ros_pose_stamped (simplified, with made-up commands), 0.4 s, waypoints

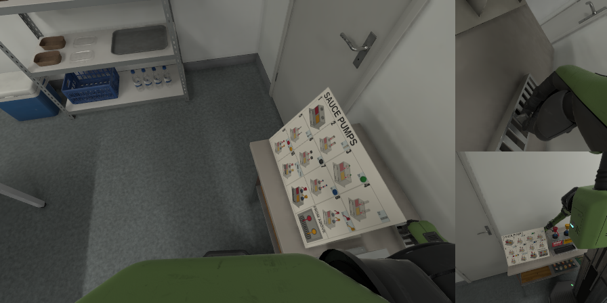R 216 -625 35, 14 -36 -92, 99 13 10, 0, tips 15 42 123, 24 54 125, 6 55 125, -10 41 58. Base. Camera 117 -4 815, 50 -2 -87, -4 -100 0
pose: {position: {x: 0.2162, y: -0.6251, z: 0.0349}, orientation: {x: 0.653, y: 0.732, z: -0.091, w: 0.175}}
gripper: {position: 0.0000}
thumb: {thumb_x: 0.0149, thumb_y: 0.0417, thumb_z: 0.1235}
index: {index_x: 0.0238, index_y: 0.0543, index_z: 0.1251}
middle: {middle_x: 0.0060, middle_y: 0.0545, middle_z: 0.1246}
ring: {ring_x: -0.0098, ring_y: 0.0408, ring_z: 0.0578}
base: {forward: 0.0000, left: 0.0000, turn_left: 0.000}

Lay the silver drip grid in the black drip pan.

pose: {position: {x: 0.2163, y: -0.6255, z: 0.0531}, orientation: {x: 0.615, y: 0.763, z: -0.085, w: 0.181}}
thumb: {thumb_x: 0.0207, thumb_y: 0.0800, thumb_z: 0.0997}
index: {index_x: 0.0186, index_y: 0.0328, index_z: 0.1142}
middle: {middle_x: 0.0046, middle_y: 0.0351, middle_z: 0.1131}
ring: {ring_x: -0.0098, ring_y: 0.0412, ring_z: 0.0570}
